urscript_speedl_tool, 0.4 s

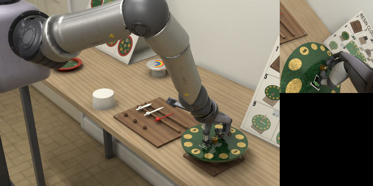R 179 687 1010, 0 100 0, 81 0 59, 13, tips 14 21 90, 14 57 92, 6 37 62, -8 34 55. Base. Camera 747, -2 47 88, 100 4 0

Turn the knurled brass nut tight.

speedl(in_tool([0.002, 0.002, 0.001, 0.00, 0.00, -1.24]), a=5)
rq_move(227)
set_thumb([0.002, 0.010, 0.000])
set_index([0.000, -0.012, 0.000])
set_middle([0.000, 0.000, 0.000])
set_ring([0.000, 0.000, 0.000])
set_base([0.000, 0.000, 0.000])
